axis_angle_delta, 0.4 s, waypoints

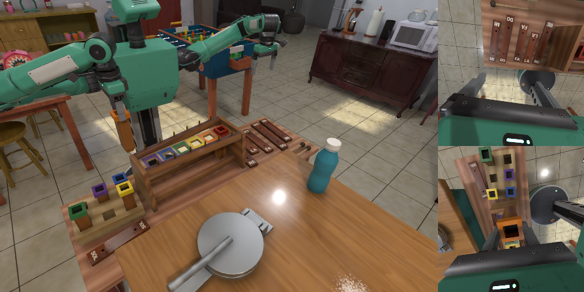R 498 -226 396, 0 0 -100, -100 -7 0, 48. L 410 490 380, 0 0 -100, 0 -100 0, 110. Base. Camera 1243 -332 800, -65 44 -62, 55 83 2

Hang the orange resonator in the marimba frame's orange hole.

right position: 0.6 14.6 2.7; rotation: 0.93 -0.31 0.19 0.2; gripper: 4.0
left position: 0.0 0.0 0.0
base: 0.0 0.0 0.0
